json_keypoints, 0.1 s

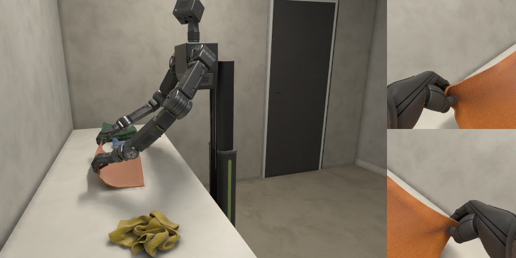R 590 -202 903, 41 27 -87, 88 13 45, 0, tips 12 39 102, 17 50 105, 4 50 105, -11 44 102, -24 45 92. L 589 203 904, 38 -34 -86, -89 14 -45, 0, tips 15 -40 102, 19 -51 106, 5 -47 105, -10 -42 102, -23 -44 92. Base. Camera 494 1436 1372, -27 -93 -24, -96 29 -2
{"right": {"points": [540.9, -234.3, 1007.9, 580.7, -203.4, 898.5, 598.4, -200.9, 907.5], "thumb": [12.0, 38.7, 101.9], "index": [17.2, 50.2, 105.4], "middle": [4.3, 49.6, 105.2], "ring": [-10.6, 43.6, 102.2], "little": [-23.5, 44.8, 91.8]}, "left": {"points": [543.1, 243.2, 1007.4, 580.1, 204.2, 899.6, 597.8, 201.5, 908.5], "thumb": [14.6, -40.3, 101.8], "index": [18.6, -51.5, 106.4], "middle": [4.8, -46.8, 105.0], "ring": [-10.3, -41.7, 102.2], "little": [-22.8, -43.6, 91.7]}, "base": [0.0, 0.0, 0.000]}

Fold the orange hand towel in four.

{"right": {"points": [536.0, -233.9, 1010.3, 576.4, -203.0, 901.1, 594.0, -200.5, 910.2], "thumb": [18.4, 69.6, 80.3], "index": [16.5, 27.8, 94.3], "middle": [4.3, 38.0, 99.6], "ring": [-10.6, 43.5, 102.2]}, "left": {"points": [538.6, 245.0, 1008.5, 576.1, 205.5, 901.1, 593.8, 202.8, 910.1], "thumb": [18.3, -70.6, 79.9], "index": [16.6, -25.1, 94.0], "middle": [4.4, -35.7, 98.9], "ring": [-10.3, -41.6, 102.2]}, "base": [14.9, -0.3, 0.000]}
